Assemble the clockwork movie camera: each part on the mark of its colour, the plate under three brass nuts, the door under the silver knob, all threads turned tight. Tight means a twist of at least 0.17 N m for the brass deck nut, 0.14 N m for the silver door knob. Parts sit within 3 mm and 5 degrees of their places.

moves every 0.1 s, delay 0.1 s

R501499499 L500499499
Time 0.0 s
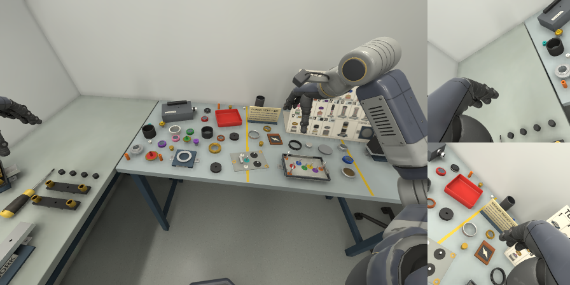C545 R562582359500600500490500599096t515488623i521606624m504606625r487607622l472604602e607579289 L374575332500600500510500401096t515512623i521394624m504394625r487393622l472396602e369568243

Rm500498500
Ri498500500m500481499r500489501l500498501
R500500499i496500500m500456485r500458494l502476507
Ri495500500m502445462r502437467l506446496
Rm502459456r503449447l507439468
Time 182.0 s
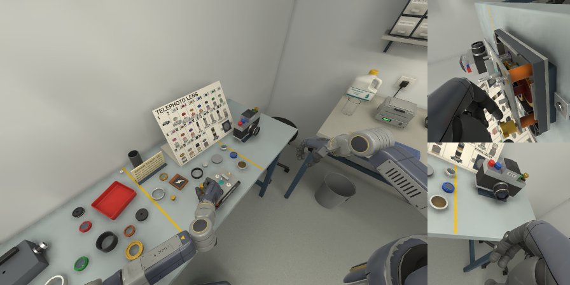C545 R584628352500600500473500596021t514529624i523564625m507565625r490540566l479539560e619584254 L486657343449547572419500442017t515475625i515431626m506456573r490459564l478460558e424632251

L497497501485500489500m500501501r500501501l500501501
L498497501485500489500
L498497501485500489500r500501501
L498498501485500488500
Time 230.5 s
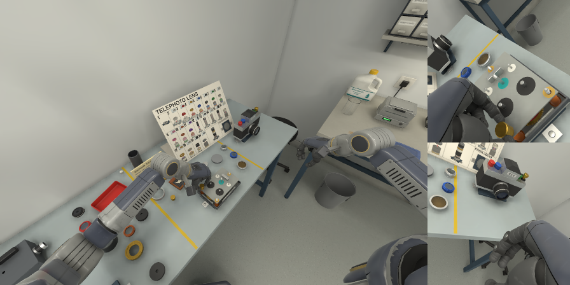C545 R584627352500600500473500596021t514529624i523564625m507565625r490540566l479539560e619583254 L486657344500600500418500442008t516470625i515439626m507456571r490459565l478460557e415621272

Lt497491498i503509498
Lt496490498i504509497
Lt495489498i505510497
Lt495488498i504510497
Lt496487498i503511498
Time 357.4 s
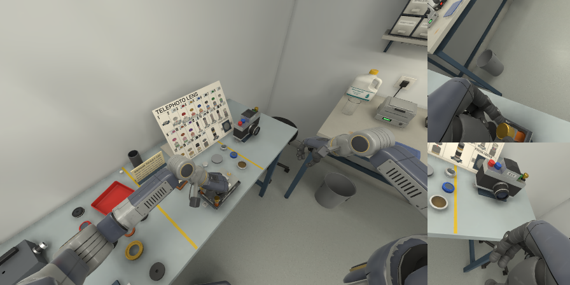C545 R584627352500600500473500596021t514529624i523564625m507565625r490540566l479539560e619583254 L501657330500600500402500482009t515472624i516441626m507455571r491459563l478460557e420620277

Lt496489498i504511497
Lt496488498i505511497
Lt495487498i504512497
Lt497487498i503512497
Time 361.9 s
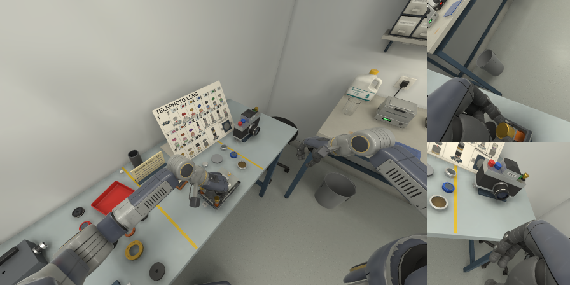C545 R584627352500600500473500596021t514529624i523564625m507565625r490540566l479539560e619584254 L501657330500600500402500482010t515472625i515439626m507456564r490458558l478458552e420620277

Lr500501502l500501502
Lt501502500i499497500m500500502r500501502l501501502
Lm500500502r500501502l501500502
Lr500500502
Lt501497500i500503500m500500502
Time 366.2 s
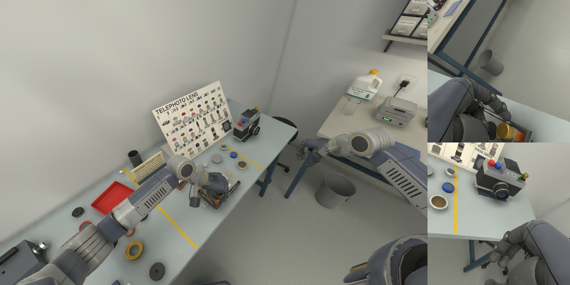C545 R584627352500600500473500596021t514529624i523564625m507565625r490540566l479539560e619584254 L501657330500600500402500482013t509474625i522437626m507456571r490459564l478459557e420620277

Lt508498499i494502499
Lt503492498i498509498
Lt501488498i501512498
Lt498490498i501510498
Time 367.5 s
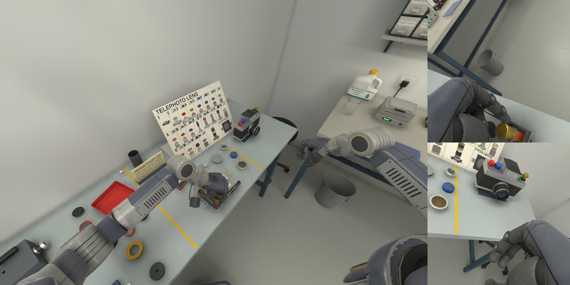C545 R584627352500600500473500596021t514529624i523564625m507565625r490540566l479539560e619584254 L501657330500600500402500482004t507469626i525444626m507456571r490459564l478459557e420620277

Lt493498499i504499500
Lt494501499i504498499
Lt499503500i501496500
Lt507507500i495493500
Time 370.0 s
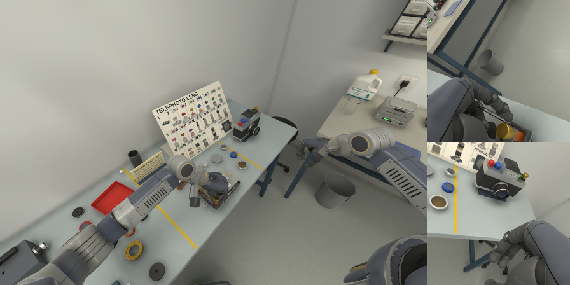C545 R584628352500600500473500596021t514529624i523564625m507565625r490540566l479539560e619583254 L501657330500600500402500482010t504472625i525438626m507456571r490459564l478459557e420620277

Lt513503500i490498500
Lt507497499i495504499
Lt503491498i500510498
Lt501488498i502512498
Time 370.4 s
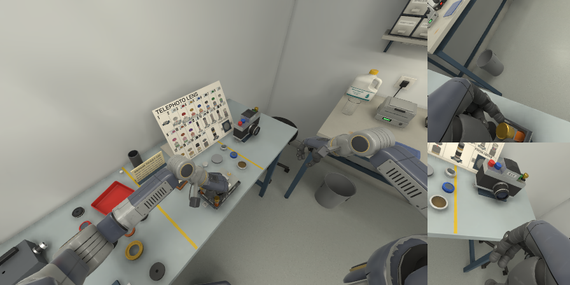C545 R584627352500600500473500596021t514529624i523564625m507565625r490540566l479539560e619584254 L501657330500600500402500482010t516472624i516439625m507456571r490459564l478459557e420620277

Lt498490498
Li501509498
Lt497490498i502510497
Lt496489498i503510497
Lt495488498i504510497
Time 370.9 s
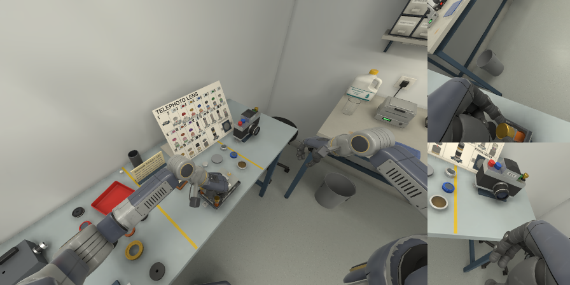C545 R584627352500600500473500596021t514529624i523564625m507565625r490540566l479539560e619584254 L501657330500600500402500482008t515471625i517441626m507456571r490459564l478459557e420620277

Lt495487498i505511497
Lt495486498i504511497
Lt495486498i502512497
hold
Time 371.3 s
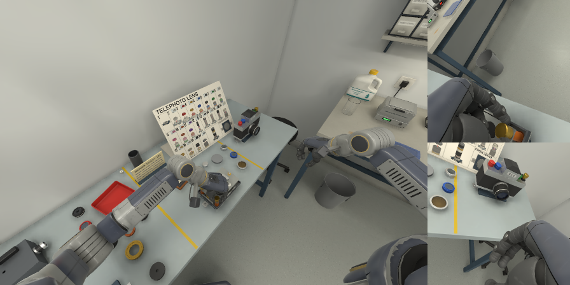C545 R584627352500600500473500596021t514529624i523564625m507565625r490540566l479539560e619584254 L501657330500600500402500482005t508469626i525444626m507456571r490459564l478459557e420620277

Lt494496499i503501500
Lt492498499i504498500
Lt494500499i504497500
Lt500504500i500495500
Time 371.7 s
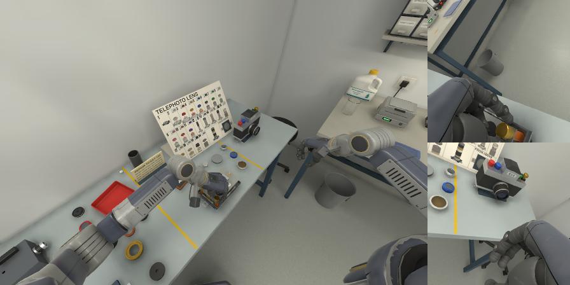C545 R584628352500600500473500596021t514529624i523564625m507565625r490540566l479539560e619584254 L501657330500600500402500482003t500467625i529443626m507456571r490459564l478459557e420620277

Lt507507500i493493500
Lt513507500i487493500
Lt514505500i488495500
Lt509500499i493501499
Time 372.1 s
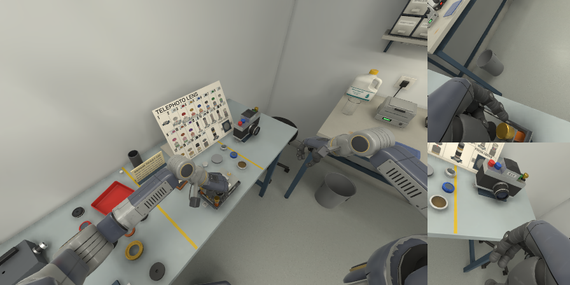C545 R584627352500600500473500596021t514529624i523564625m507565625r490540566l479539560e619584254 L501657330500600500402500482014t512475625i518435626m507456571r490459564l478459557e420620277

Lt504493499i498507499
Lt501488498i501512498
Lt499489498i502511498
Lt498490498
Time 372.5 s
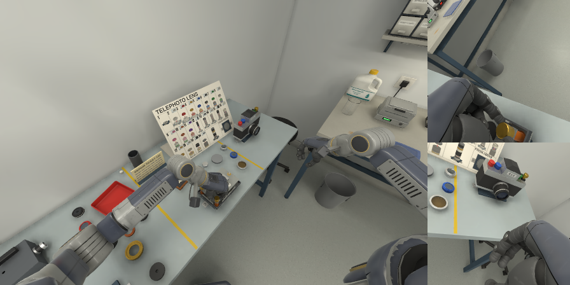C545 R584627352500600500473500596021t514529624i523564625m507565625r490540566l479539560e619583254 L501657330500600500402500482009t516471625i516440626m507456571r490459564l478459557e420620277

Lt497490498i502510497
Lt497490498i503510497
Lt496489498i504510497
Lt495488498i504511497
Lt495487498i504511497
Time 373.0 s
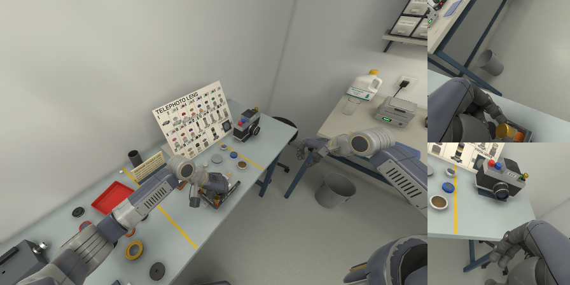C545 R584627352500600500473500596021t514529624i523564625m507565625r490540566l479539560e619584254 L501657330500600500402500482008t514471625i520441626m507456571r490459564l478459557e420620277

Lt495486498i502511497
Lt496486497i501511497
Lt493495499i502501500
Lt493497499i504499500
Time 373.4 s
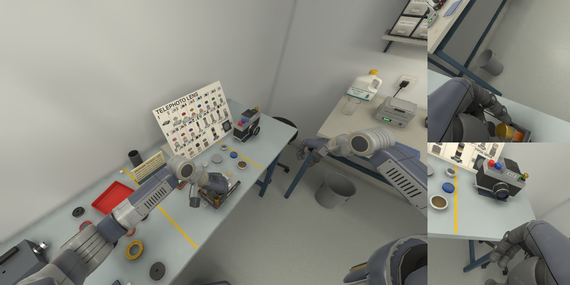C545 R584627352500600500473500596021t514529624i523564625m507565625r490540566l479539560e619584254 L501657330500600500402499482004t508469626i526445626m507456571r490459564l478459557e420620277

Lt493499499i505497500
Lt498502499i502496500
Lt504506500i496494500
Lt511508500i489493500
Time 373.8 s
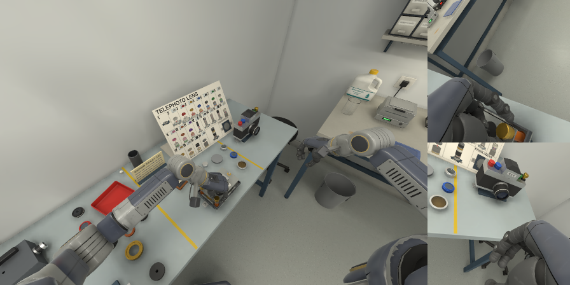C545 R584628352500600500473500596021t514529624i523564625m507565625r490540566l479539560e619584254 L501657330500600500402500482004t500468625i530442626m507456571r490459564l478459557e420620277

Lt514507500i486494500
Lt511502500i490499500
Lt506495499i496505499
Lt502490498i500511498
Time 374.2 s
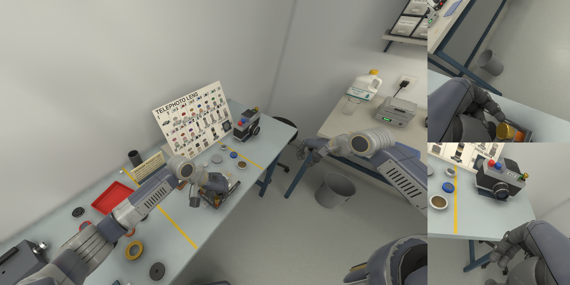C545 R584627352500600500473500596021t514529624i523564625m507565625r490540566l479539560e619584254 L501657330500600500402500482014t515475625i515436626m507456571r490459564l478459557e420620277

Lt501488498i502512498
Lt498490498
Li502509497
Lt497490498i503510497
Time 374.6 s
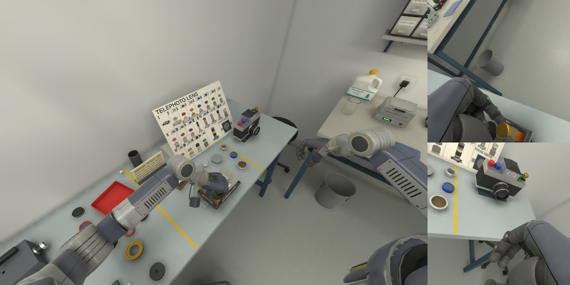C545 R584627352500600500473500596021t514529624i523564625m507565625r490540566l479539560e619583254 L501657330500600500402500482009t515471625i516440626m507456571r490459564l478459557e420620277

Lt496489498
L499500499t495488498i504510497
Lt495487498i504511497
Lt495487498
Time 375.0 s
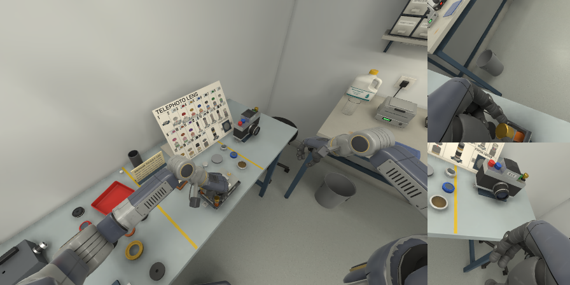C545 R584627352500600500473500596021t514529624i523564625m507565625r490540566l479539560e619584254 L501657330500600500402500482007t512471625i521442626m507456571r490459564l478459557e420620277

Lt497486498i502511497
Lt499487498i500511497
Lt494497499i503500500
Lt492499499i504498500
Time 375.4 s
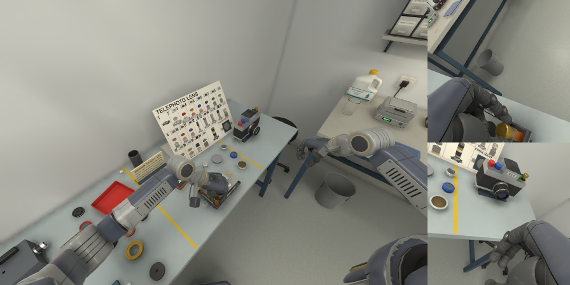C545 R584627352500600500473500596021t514529624i523564625m507565625r490540566l479539560e619584254 L501657330500600500402500482003t505468626i526445626m507456571r490459564l478459557e420620277

Lt495501499i503496500
Lt502505500i499495500
Lt509507500i492493500
Lt513507500i487494500
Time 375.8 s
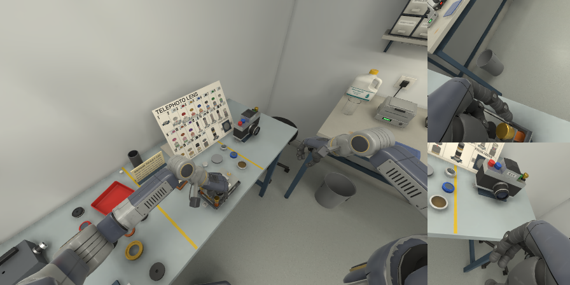C545 R584628352500600500473500596021t514529624i523564625m507565625r490540566l479539560e619583254 L501657330500600500402500482010t504472625i526439626m507456571r490459564l478459557e420620277

Lt512503500i489497500
Lt507498499i494503499
Lt503492498i499509498
Lt501488498i501512498
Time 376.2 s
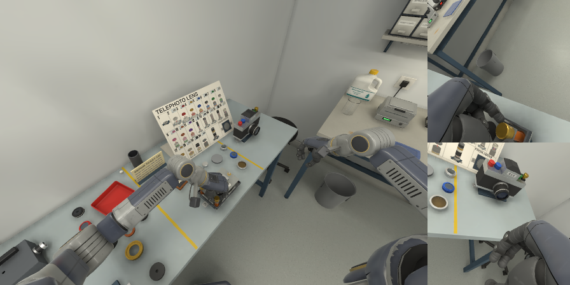C545 R584627352500600500473500596021t514529624i523564625m507565625r490540566l479539560e619584254 L501657330500600500402500482010t516473624i515439625m507456571r490459564l478459557e420620277

Lt499490498i502510498
Lt498490498
hold
Lt498490498i502509497
Lt498490498
Lt497490498i502510497
Lt497489498i503510497
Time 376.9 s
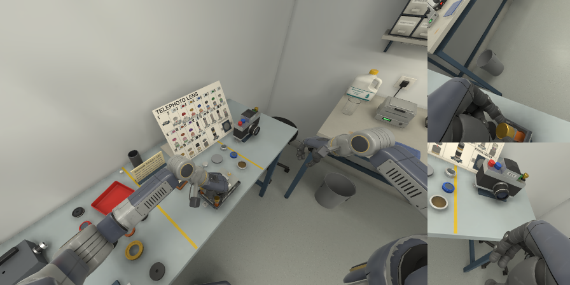C545 R584627352500600500473500596021t514529624i523564625m507565625r490540566l479539560e619584254 L501657330500600500402500482008t515471625i517440626m507456571r490459564l478459557e420620277

hold
Lt497489497
Lt496500499i501499500
Lt495503500i501497500
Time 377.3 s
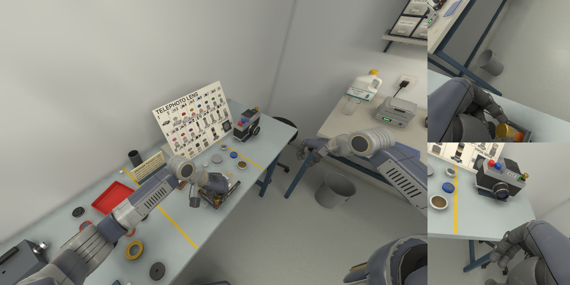C545 R584627352500600500473500596021t514529624i523564625m507565625r490540566l479539560e619584254 L501657330500600500402500482008t513471625i520441626m507456571r490459564l478459557e420620277

Lt496504500i502495500
Lt499503500i500496500
Lt503502500i497497500
Lt506502500i494498500
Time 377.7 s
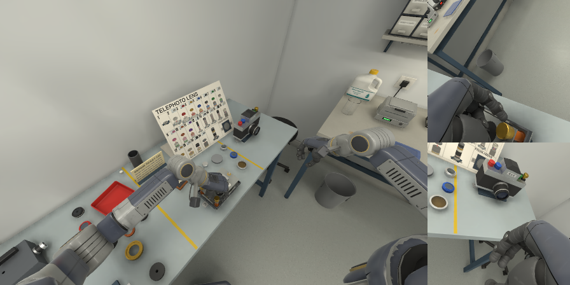C545 R584628352500600500473500596021t514529624i523564625m507565625r490540566l479539560e619583254 L501657330500600500402500482014t510475625i520436626m507456571r490459564l478459557e420620277

Lt507501500i495499500
Lt504498500i497502500
Lt502493499i500507499
Lt500488498i501512498
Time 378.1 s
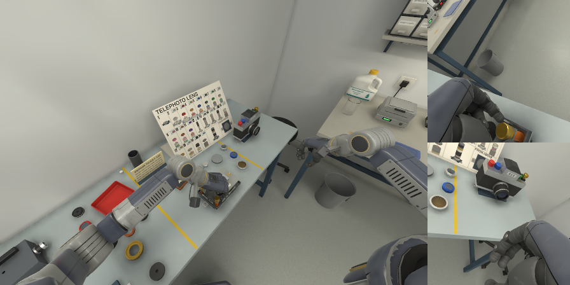C545 R584627352500600500473500596021t514529624i523564625m507565625r490540566l479539560e619584254 L501657330500600500402500482012t516473625i515437626m507456571r490459564l478459557e420620277

Lt501488498i502512498
Lt498490498
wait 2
Lt498490498i501509497
Li502509497
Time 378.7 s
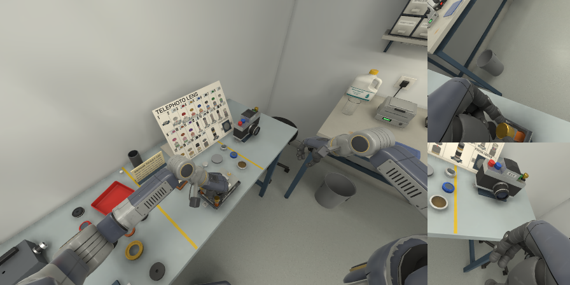C545 R584627352500600500473500596021t514529624i523564625m507565625r490540566l479539560e619584254 L501657330500600500402500482008t515471625i516440626m507456571r490459564l478459557e420620277

hold
Lt497490497
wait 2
Lt498502500i501498500
Lt498504500i501495500
hold
Lt500503500i499497500
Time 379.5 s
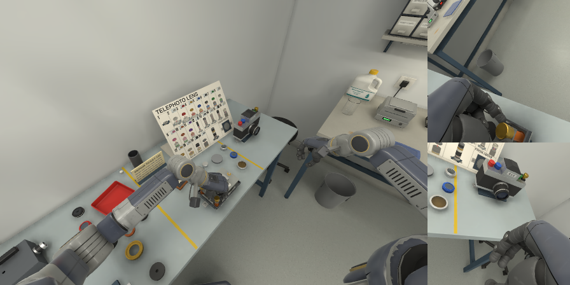C545 R584627352500600500473500596021t514529624i523564625m507565625r490540566l479539560e619584254 L501657330500600500402500482012t513474625i518437626m507456571r490459564l478459557e420620277

Lt502502500i497499500
Lt503501500i497499500
Lt503499500i498501500
Lt502495499i500505499
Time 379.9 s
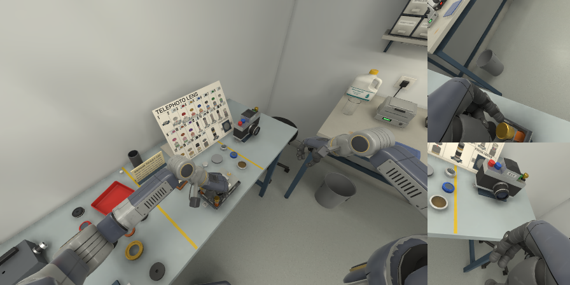C545 R584627352500600500473500596021t514529624i523564625m507565625r490540566l479539560e619584254 L501657330500600500402500482016t515476625i515435626m507456571r490459564l478459557e420620277

Lt501490498i501510498
Lt501488498i502512498
Lt498490498i502510498
hold
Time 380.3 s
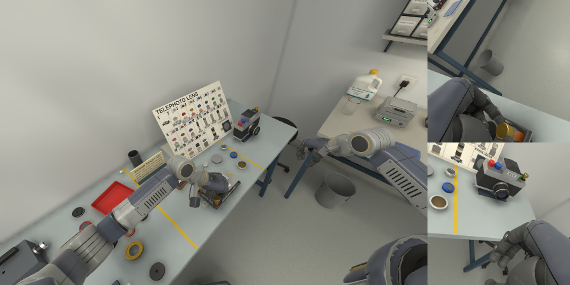C545 R584627352500600500473500596021t514529624i523564625m507565625r490540566l479539560e619583254 L501657330500600500402500482009t516471624i516440626m507456571r490459564l478459557e420620277

hold
hold
hold
Lt498490498
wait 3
Lt500492498i501508497
Lt500498499i501501499
Lt499504500i501496500
Lt498504500i500495500
Lt499504500
Lt500502500
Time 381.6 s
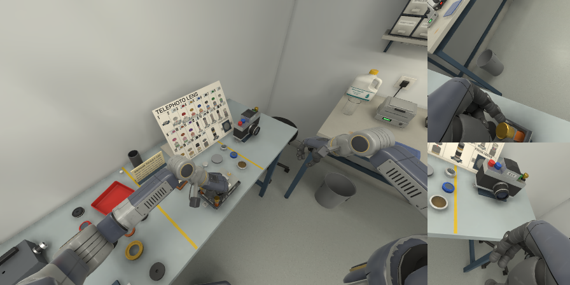C545 R584628352500600500473500596021t514529624i523564625m507565625r490540566l479539560e619584254 L501657330500600500402500482013t515474625i517437626m507456571r490459564l478459557e420620277

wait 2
Lt500499500m500500501
Lt500498500i499498500m499501503r500500502l501501502
Lt501498500
Lt501502500i499495500m499500502l501501502
Lt500504500i499495500
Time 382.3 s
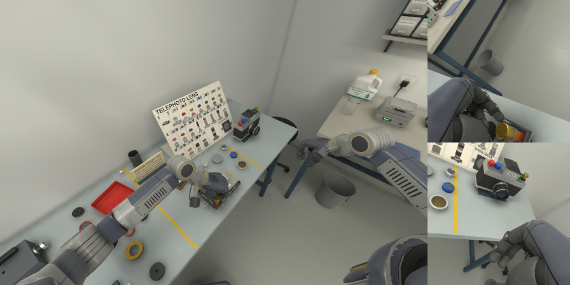C545 R584627352500600500473500596021t514529624i523564625m507565625r490540566l479539560e619584254 L501657330500600500402500482014t515474625i516433626m506457573r490459565l479460559e420620277

Lt500504500
hold
hold
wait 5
L499497499
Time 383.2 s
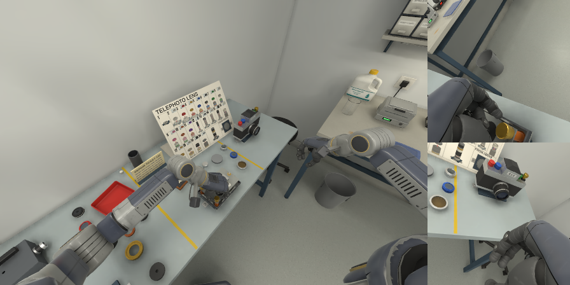C545 R584627352500600500473500596021t514529624i523564625m507565625r490540566l479539560e619584254 L501657330500600500402500482021t515478625i515429626m506456574r490459566l479461559e420620277

L499490499
L499482499
L499476499
L500471498
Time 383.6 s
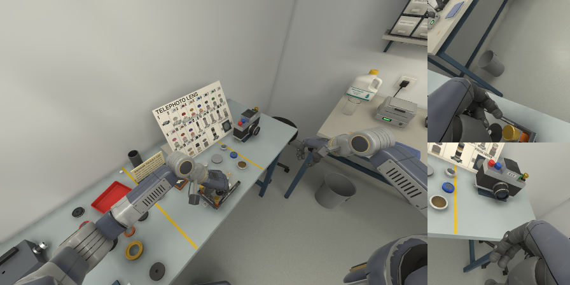C545 R584627352500600500473500596021t514529624i523564625m507565625r490540566l479539560e619584254 L501650330500600500402500482021t515478625i515429626m506456574r490459566l479461559e419618279

L499470498
L499473499
L499484499e498491509
hold
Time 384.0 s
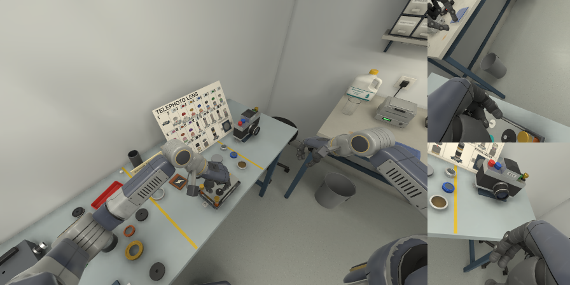C545 R584628352500600500473500596021t514529624i523564625m507565625r490540566l479539560e619584254 L501640330500600500402500482021t515478625i515429626m506456574r490459566l479461559e418614283

hold
hold
B501497504
B505489513
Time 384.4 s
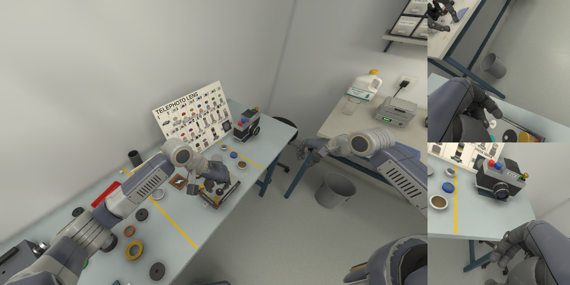C545 R584627352500600500473500596021t514529624i523564625m507565625r490540566l479539560e619584254 L501640330500600500402500482021t515478625i515429626m506456574r490459566l479461559e419614283

B511478525
B517468537
B522459547
B526452555
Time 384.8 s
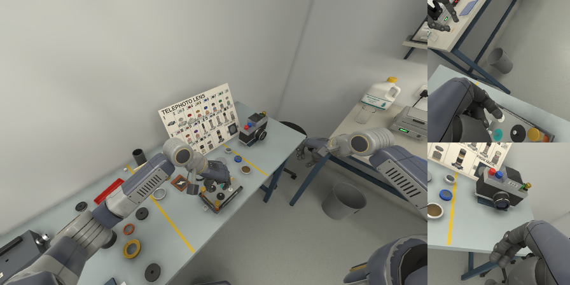C544 R584627353500600501473499596021t514529624i523564625m507565625r490540566l479539560e618584252 L502640331500600500402500482021t515478625i515429626m506456574r490459566l479461559e419614284

B528448560
L500499499 B529447563
B529447563
B528450560
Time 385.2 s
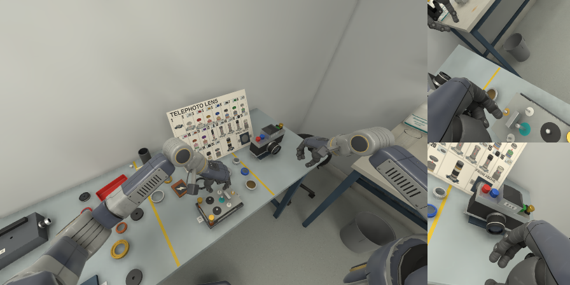C545 R584628352499600500473500596021t514529624i523564625m507565625r490540566l479539560e618584254 L501640330499600500402499482021t515478625i515429626m506456574r490459566l479461559e418614283

B526454555
B522460547
B517468537
B511477526
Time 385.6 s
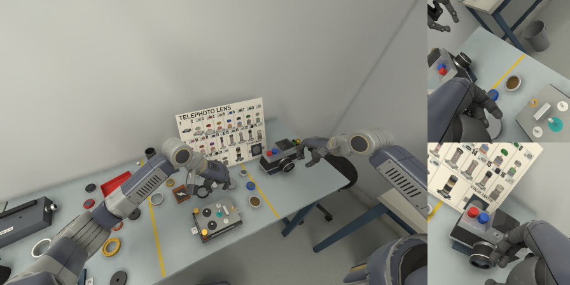C545 R583628351499600500473500596021t514529624i523564625m507565625r490540566l479539560e617583250 L501640330499600500402499482021t515478625i515429626m506456574r490459566l479461559e416614282

B506488514
hold
hold
hold
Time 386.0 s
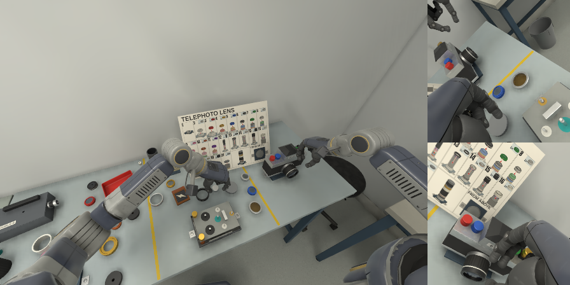C545 R583627351500600500473500596021t514529624i523564625m507565625r490540566l479539560e619583254 L501640330500600500402500482021t515478625i515429626m506456574r490459566l479461559e418614282

hold
hold
hold
hold
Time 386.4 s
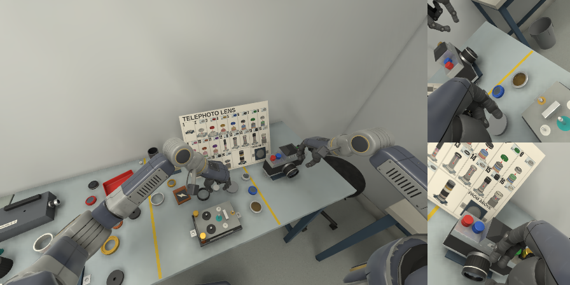C545 R584628352500600500473500596021t514529624i523564625m507565625r490540566l479539560e619584254 L501640330499600500402499482021t515478625i515429626m506456574r490459566l479461559e418614283

hold
hold
hold
L488500494500499500500t500504500i500496500
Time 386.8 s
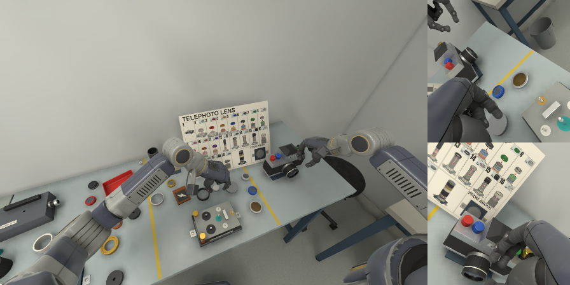C545 R584627352500600500473500596021t514529624i523564625m507565625r490540566l479539560e619584254 L501640330500600500402500482021t515478625i515429626m506456574r490459566l479461559e418614283

L474501488500497500500
L459503481500496500500
L449504476500495500500
L444504475500495500500e482517449
